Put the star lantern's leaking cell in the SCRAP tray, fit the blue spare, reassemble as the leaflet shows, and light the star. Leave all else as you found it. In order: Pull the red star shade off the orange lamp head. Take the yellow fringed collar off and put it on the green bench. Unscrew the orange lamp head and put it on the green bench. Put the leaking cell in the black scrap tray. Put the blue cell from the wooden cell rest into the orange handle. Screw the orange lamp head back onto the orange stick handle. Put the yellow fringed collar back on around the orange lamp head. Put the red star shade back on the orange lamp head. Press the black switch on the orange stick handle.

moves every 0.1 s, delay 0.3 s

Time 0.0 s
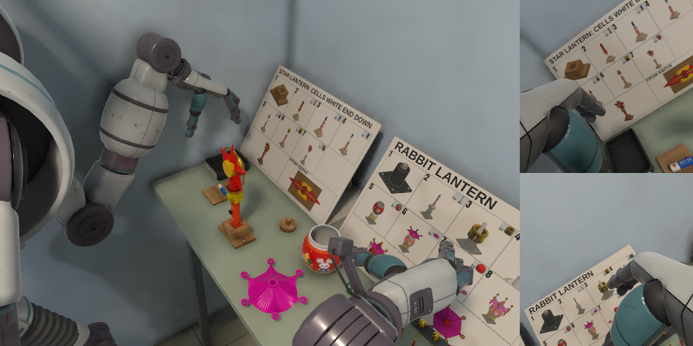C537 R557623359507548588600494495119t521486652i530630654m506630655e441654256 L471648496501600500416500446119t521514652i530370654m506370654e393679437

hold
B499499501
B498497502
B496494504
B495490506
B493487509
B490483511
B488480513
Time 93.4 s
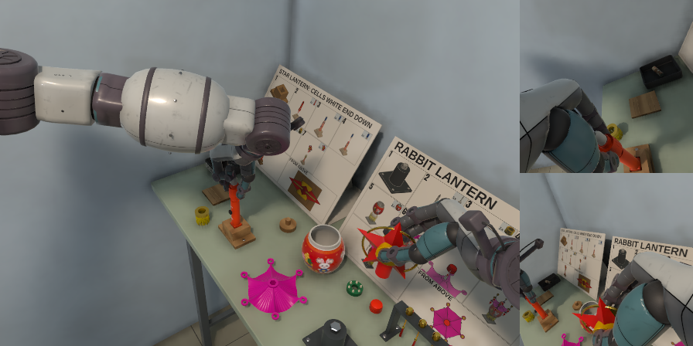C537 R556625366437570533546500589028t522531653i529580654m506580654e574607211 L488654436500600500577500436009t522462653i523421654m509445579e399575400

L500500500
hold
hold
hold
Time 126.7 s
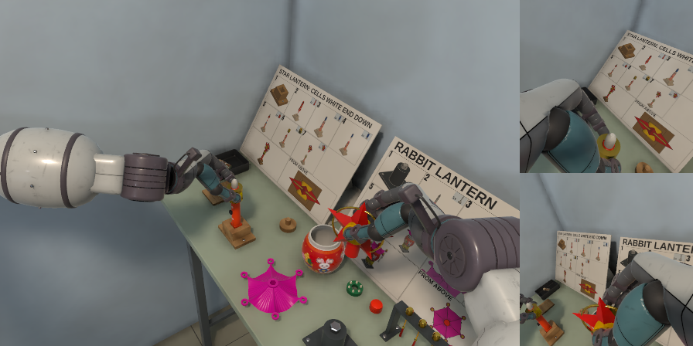C537 R543625379440570539555500584028t522532653i530580655m506580654e571616224 L487655437570571510514500401021t522471653i523415655m509445578e340599389

R464500535500508499500 L487508498m500501507
R463500535500508499500 L485515497500499499500m500500507
R463500535500508499500 L488523496500496497500t499500501m500500508e493512491
R464501535500508500500 L495530496501492495500m499500507e503523490
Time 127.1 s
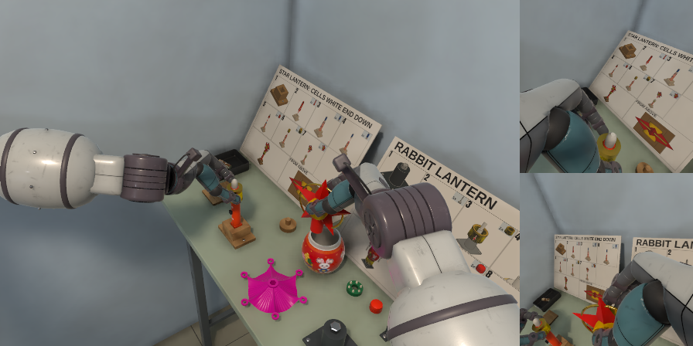C537 R527625396445570546565501576028t522532653i530580655m506580654e561629247 L486655436569571511515500401027t522475653i522410655m509445581e338599388

R465499535501508500500 L503534497502490494500m499500505e512531489
R465502535500508499500 L509535498501491495500e518532489
R465500535500508499500 L511529501501493496500m500500502e519526492
R464499535500508499500 L511520502501496498500
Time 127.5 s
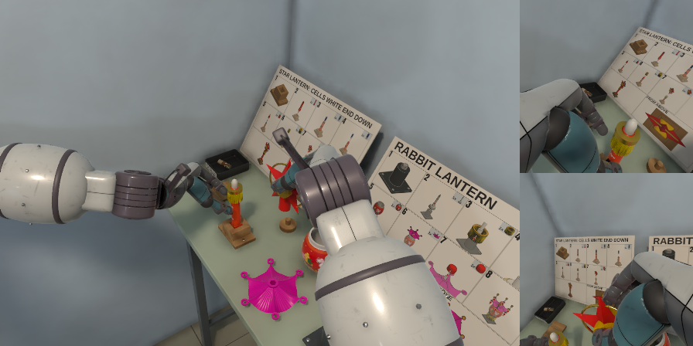C537 R514624409450570551572500570028t522532653i530580655m506580654e552635261 L482663435571568515520500402028t521476653i522409655m509446590e337604386

R463504534500508500500e465506541 L508519500
R466504533500507500500e467503537 L505509501
R471508528500506499500e470502529
R482515517500505499500e478505515
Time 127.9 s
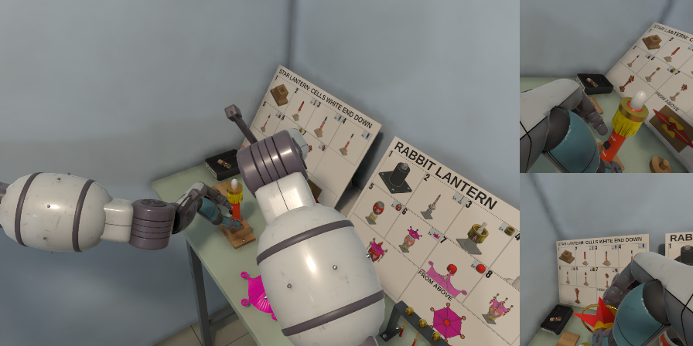C537 R498625425457571556580501560028t522532653i530580655m506580654e535640283 L486676436573564523530500405028t521475654i522409655m508446593e345616382

R492516508
R499512501
hold
hold
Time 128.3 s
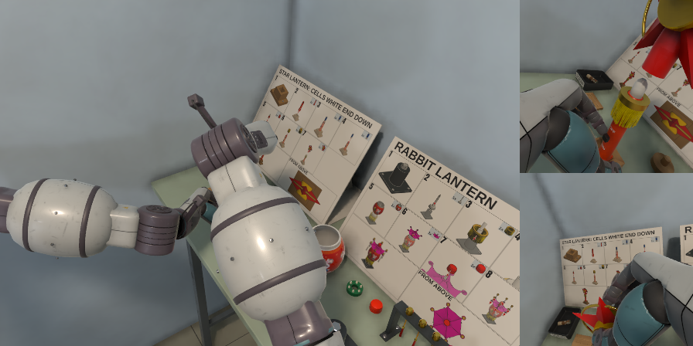C537 R488627435461571559584500554028t522532653i530580655m506580654e527641291 L487678436573564523530500405028t521475654i522409655m508446593e345616382

hold
hold
R500501500t502523494
hold
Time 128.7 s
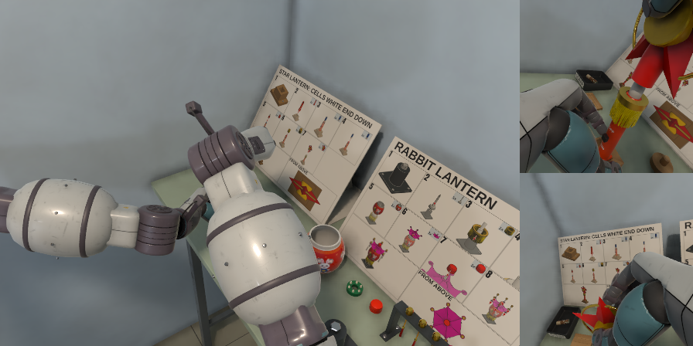C537 R488630435462570560584500554028t522532653i530580655m506580654e525642290 L487677436573564523530500405028t521475654i522409655m508446593e345616382

R500501500
R500501500
hold
hold
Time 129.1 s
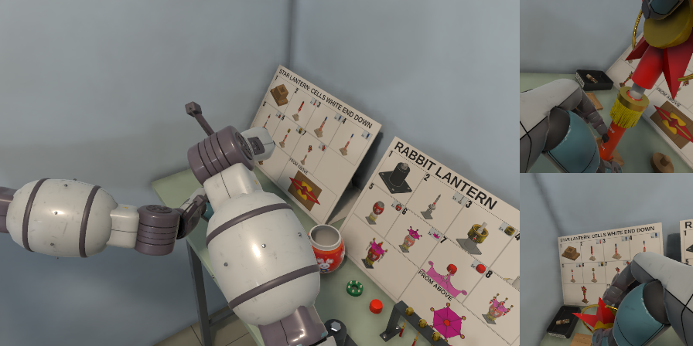C537 R488631435462571560584500554028t522532653i530580655m506580654e525642290 L487678436573564523530500405028t521475654i522409655m508446593e345616382

hold
R500500501
R501500503499500500500
R501501504499500499500
R501503503499500499500
R500505501
